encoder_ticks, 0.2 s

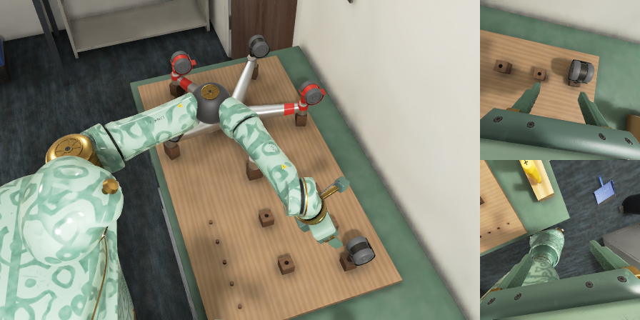R joints 121 60 -70 131 -112 142 -157, 332 -244 306, 0 0 -100, 0 -100 0, 110. L joints 108 25 -101 91 95 -90 105, 629 119 136, 46 8 -88, 15 -99 -1, 73. Torso joints 253. Base. Camera 324 -441 1189, 10 60 -80, 99 -15 1
3428,2733,1251,3539,774,3664,264,110,3277,2333,898,3081,3125,1024,3248,73,253,0,0,2048

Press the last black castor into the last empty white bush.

3427,2733,1252,3540,776,3664,265,110,3251,2239,909,2944,3110,1042,3217,73,253,0,0,2048
